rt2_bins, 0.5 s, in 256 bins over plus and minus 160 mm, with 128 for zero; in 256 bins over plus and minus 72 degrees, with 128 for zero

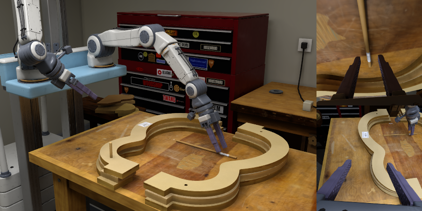R 582 -179 1115, 13 73 -67, 98 -18 -1, 80. L 950 152 891, 49 0 -87, 0 100 0, 39. Camera 1533 -992 1449, -59 75 -30, 79 61 0

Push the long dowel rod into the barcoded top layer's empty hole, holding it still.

0 128 128 128 128 128 128 0 128 127 121 128 128 128 172
